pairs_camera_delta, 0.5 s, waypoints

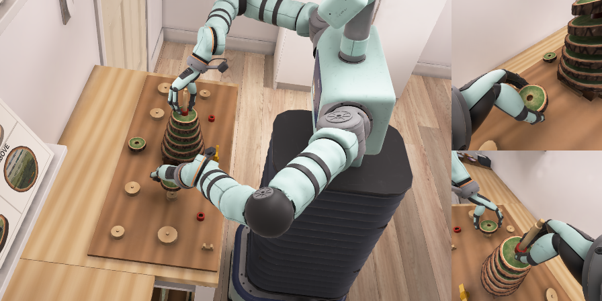R -117 -118 1323, 3 88 48, -90 23 -36, 19, tips 13 23 105, 20 55 106, 5 54 106. L -148 81 1293, 0 35 94, 97 23 -9, 62, tips 13 -2 104, 18 -77 105, 4 -77 106. Base. Camera 1083, 10 -69 -72

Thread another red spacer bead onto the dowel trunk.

R: position x=+3 y=-48 z=+42 rotation rx=+0.4 ry=-3.4 rz=-4.0 grip=+17 thumb thumb_x=+0 thumb_y=-9 thumb_z=+0 index index_x=+0 index_y=+10 index_z=+0 middle middle_x=+0 middle_y=+11 middle_z=+0 | L: position x=+6 y=-83 z=-40 rotation rx=-0.4 ry=+3.7 rz=+3.9 grip=-15 thumb thumb_x=+2 thumb_y=-4 thumb_z=+1 index index_x=+0 index_y=+2 index_z=+0 middle middle_x=+0 middle_y=+3 middle_z=-1 | base forward=+0 left=+0 turn_left=+0.0
